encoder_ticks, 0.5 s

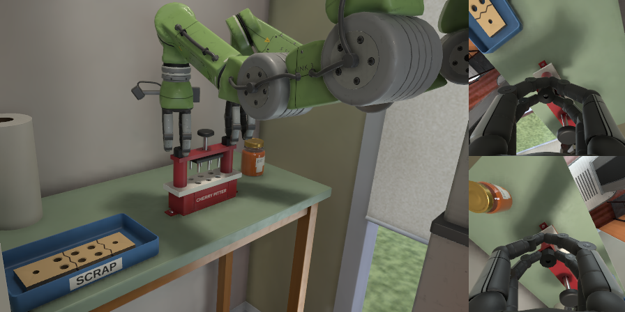R joints -25 -13 64 64 115 154 -7, 448 -33 960, 0 0 -100, -84 54 0, 0, tips 18 -8 140, 18 2 138, -18 19 145, -18 -16 145. L joints -7 -24 82 50 126 140 -80, 469 142 961, -1 0 -100, 84 -55 -1, 0, tips 18 8 141, 18 -2 138, -18 -19 146, -18 16 145. Torso joints 773. Base. Camera -201 660 1246, 65 -68 -33, -71 -70 6
1767,1899,2777,2772,3353,3797,1963,0,18,-8,140,18,2,138,-18,19,145,-18,-16,145,1963,1780,2981,2620,3482,3646,1138,0,18,8,141,18,-2,138,-18,-19,146,-18,16,145,773,0,0,2048

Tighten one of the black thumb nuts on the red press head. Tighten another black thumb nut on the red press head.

1767,1891,2796,2759,3371,3781,1976,43,18,-29,146,18,30,147,-18,29,147,-18,-29,147,1963,1775,2984,2627,3478,3645,1143,42,18,29,146,18,-29,147,-18,-30,147,-18,29,146,773,1,1,2049
